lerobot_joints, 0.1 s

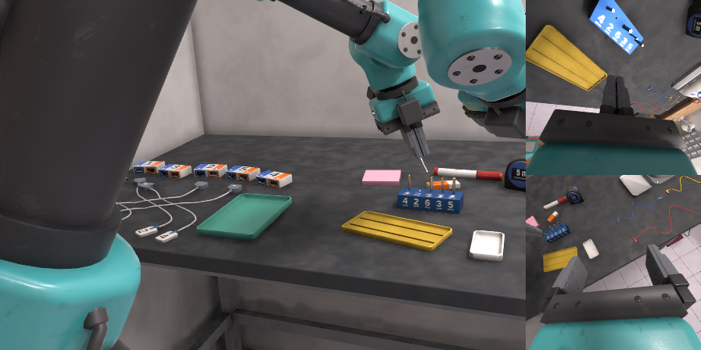R joints -5 17 121 53 -24 115, 591 -277 242, 82 -6 -57, -4 -100 3, 94. L joints -22 57 72 -16 42 78, 772 -26 131, 22 -23 -95, 69 -65 32, 1. Camera -36 -482 389, 66 69 -30, 70 -71 -8
{"right_j1.pos": -5.1, "right_j2.pos": 17.0, "right_j3.pos": 120.6, "right_j4.pos": 52.9, "right_j5.pos": -23.6, "right_j6.pos": 115.4, "right_grip.pos": 100, "left_j1.pos": -22.1, "left_j2.pos": 57.3, "left_j3.pos": 72.3, "left_j4.pos": -16.1, "left_j5.pos": 42.0, "left_j6.pos": 77.8, "left_grip.pos": 1}

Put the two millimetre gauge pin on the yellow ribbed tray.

{"right_j1.pos": -5.1, "right_j2.pos": 17.0, "right_j3.pos": 120.6, "right_j4.pos": 52.9, "right_j5.pos": -23.6, "right_j6.pos": 115.3, "right_grip.pos": 100, "left_j1.pos": -19.6, "left_j2.pos": 56.7, "left_j3.pos": 70.5, "left_j4.pos": 5.9, "left_j5.pos": 43.5, "left_j6.pos": 76.2, "left_grip.pos": 0}
